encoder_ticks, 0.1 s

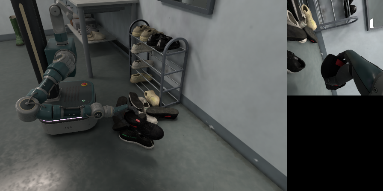R joints -66 59 45 122 65 -6 -41, 418 -421 287, 66 -31 -69, 68 63 37, 65, tips 21 5 126, 21 87 128, 3 83 127, -14 79 123, -28 71 109. Torso joints 52. Base. Camera 274 -1282 1057, 20 80 -57, 97 -22 2
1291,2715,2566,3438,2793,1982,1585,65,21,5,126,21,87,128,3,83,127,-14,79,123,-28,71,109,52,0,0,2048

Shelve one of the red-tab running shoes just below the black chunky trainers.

1298,2704,2575,3444,3064,1982,1321,51,16,46,120,21,70,128,3,74,126,-13,70,122,-27,69,109,51,0,0,2048
